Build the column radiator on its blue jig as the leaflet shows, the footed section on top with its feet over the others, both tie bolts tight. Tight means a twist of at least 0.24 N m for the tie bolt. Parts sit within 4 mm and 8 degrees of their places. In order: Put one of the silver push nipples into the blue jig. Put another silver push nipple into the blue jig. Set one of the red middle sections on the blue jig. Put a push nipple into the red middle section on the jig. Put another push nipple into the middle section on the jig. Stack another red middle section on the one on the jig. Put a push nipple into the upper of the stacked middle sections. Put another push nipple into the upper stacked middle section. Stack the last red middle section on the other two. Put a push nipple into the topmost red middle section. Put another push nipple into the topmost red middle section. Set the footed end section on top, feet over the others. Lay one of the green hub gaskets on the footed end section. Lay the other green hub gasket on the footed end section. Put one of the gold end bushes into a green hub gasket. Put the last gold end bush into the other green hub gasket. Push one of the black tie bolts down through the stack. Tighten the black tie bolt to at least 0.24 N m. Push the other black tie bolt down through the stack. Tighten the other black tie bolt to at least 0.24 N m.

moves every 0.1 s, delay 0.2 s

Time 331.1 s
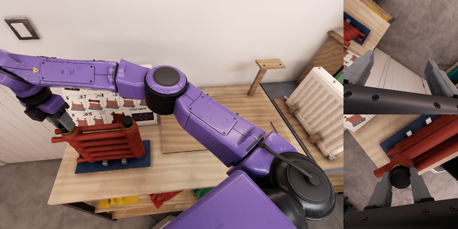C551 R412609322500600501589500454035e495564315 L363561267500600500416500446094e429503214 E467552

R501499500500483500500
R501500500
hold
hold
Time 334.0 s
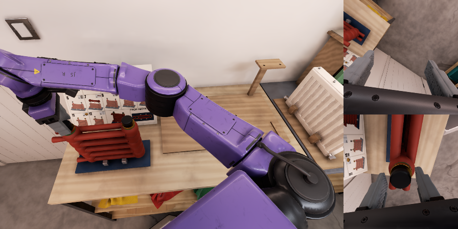C551 R412609322500600501538501408052e495565316 L363561267500600500416500446094e429503215 E467552

R500486499500498500500
R500472499500496500500
R501458499500489500500
R503456498500483500500
R507460497500479500500
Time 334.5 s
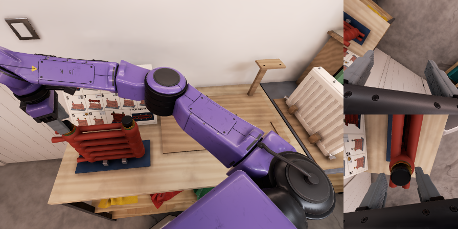C551 R412603322500600501541500409052e494561314 L364562267500600500416500446094e429503214 E467552

R513467495500479500500
R522476492500479500500
R530483489500478500500
R538489485500477500500
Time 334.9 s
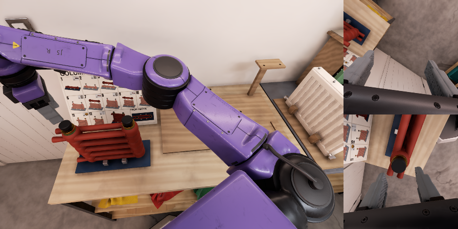C551 R415590321500600501561501421052e498553315 L364562267500600500416500446094e429503215 E467552

R544493483499476499500
R547496481499476499500
R547497481499477499500
R541498483500480499500
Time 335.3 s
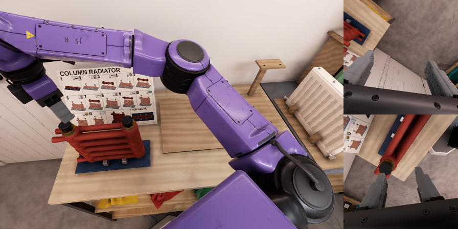C551 R427586316499600501581501441052e510551325 L363561267500600500416500446094e429503214 E467552

R532498486500484499500
R520499492500490499500
R509499496
hold
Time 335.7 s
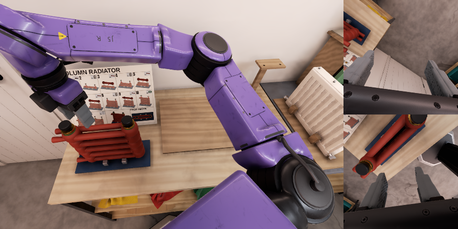C551 R441585310499600501592501461052e520551330 L363561267500600500416500446094e429503214 E467552

hold
hold
hold
hold
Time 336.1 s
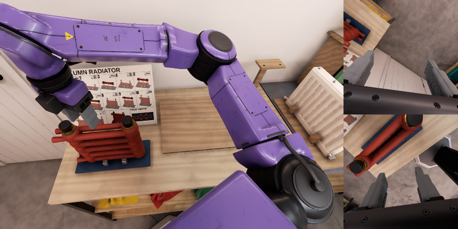C551 R442585310500600501593501463052e521551330 L364562267500600500416500446094e429503214 E467552

hold
hold
hold
hold
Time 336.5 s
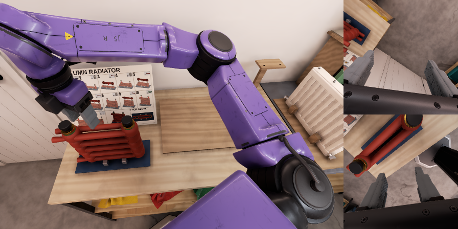C551 R442585310500600501593501463052e520551330 L363561267500600500416500446094e429503214 E467552

hold
hold
hold
hold
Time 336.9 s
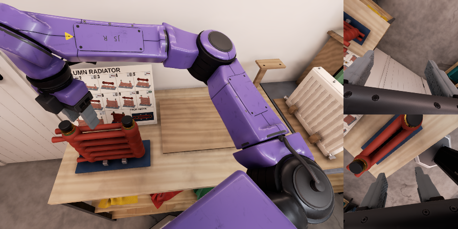C551 R442585310500600501593500463052e521551330 L363561267500600500416500446094e429503214 E467552

done
